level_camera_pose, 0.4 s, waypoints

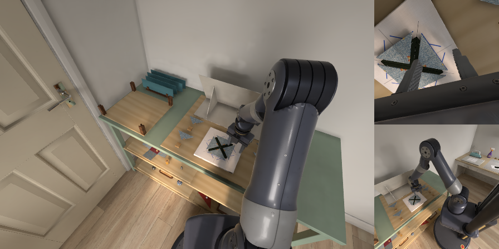R 237 679 452, 0 100 -1, 70 -1 -71, 56. Base. Head 5 49. Camera 751, 0 75 66, 100 0 0
R559670363500600499570499429056 B500500500 E500500

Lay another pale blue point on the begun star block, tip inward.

R576668357499600499512499401056
